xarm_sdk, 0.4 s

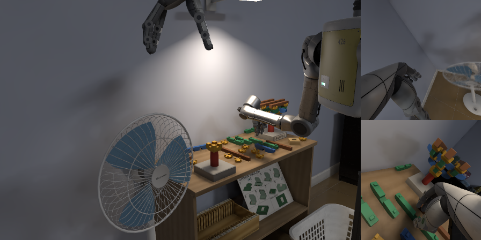R 165 -761 90, -3 2 -100, -63 -77 0, 26, tips 15 30 134, 26 72 135, 6 71 136, -11 44 71. L 600 268 630, 0 0 -100, -100 0 0, 104, tips 9 10 133, 25 -112 135, 6 -113 135, -11 -113 131. Base. Camera 585 893 629, 3 -97 -26, -100 -2 -5
right.set_servo_cartesian([164.6, -761.4, 90.0, 179.8, 2.1, -39.3])
right.set_gripper_position(209)
right.move_thumb(15.1, 29.8, 134.4)
right.move_index(25.7, 71.6, 135.4)
right.move_middle(6.4, 71.5, 135.6)
right.move_ring(-10.7, 43.5, 71.3)
left.set_servo_cartesian([599.7, 268.3, 630.0, 179.9, 0.1, -89.9])
left.set_gripper_position(850)
left.move_thumb(8.8, 9.9, 133.1)
left.move_index(24.9, -112.5, 134.8)
left.move_middle(6.5, -112.6, 135.3)
left.move_ring(-11.3, -113.3, 131.3)
base.move(0.0, 0.0, 0.0)

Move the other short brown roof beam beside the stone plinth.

right.set_servo_cartesian([268.0, -768.6, 112.8, 179.7, 3.7, -25.1])
right.set_gripper_position(212)
right.move_thumb(14.8, 30.0, 134.4)
right.move_index(25.7, 71.9, 135.5)
right.move_middle(6.3, 71.6, 135.6)
right.move_ring(-10.6, 43.5, 71.4)
left.set_servo_cartesian([599.5, 268.2, 630.2, 180.0, 0.0, -89.9])
